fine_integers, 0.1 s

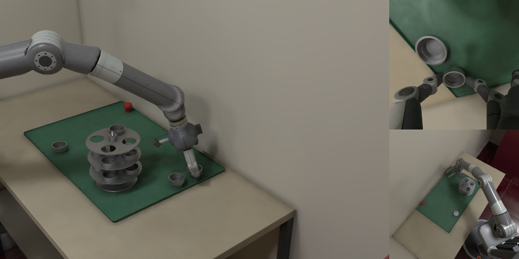R 865 21 44, 27 2 -96, 0 100 2, 51, tips 0 -38 176, 30 124 157, 0 36 178, -30 125 157. Base. Camera 653 -1401 999, 13 86 -49, 99 -15 0
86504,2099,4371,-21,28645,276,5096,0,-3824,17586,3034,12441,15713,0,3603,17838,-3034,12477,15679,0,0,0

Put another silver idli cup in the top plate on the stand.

86514,2095,4377,-25,28640,274,3500,0,-3277,17487,3034,12196,15958,0,2654,17588,-3034,12126,15979,-4,0,0
